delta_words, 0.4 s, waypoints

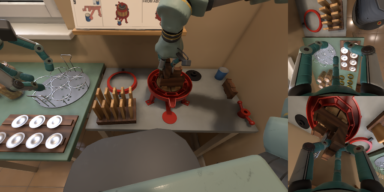R 93 302 410, 7 95 31, -100 7 1, 16, tips 0 -22 146, 5 11 141, -6 11 141. L -266 196 219, 20 95 26, 43 15 -89, 48, tips 0 32 146, 28 -16 147, -28 -16 147. Base. Head -11 51. Camera 524, 0 78 63, 100 0 0

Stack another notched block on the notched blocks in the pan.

R down 15 tipaway 0 close 3t500533480i485475482m517477482 L right 0 close 1t500500500i500500500m500500499
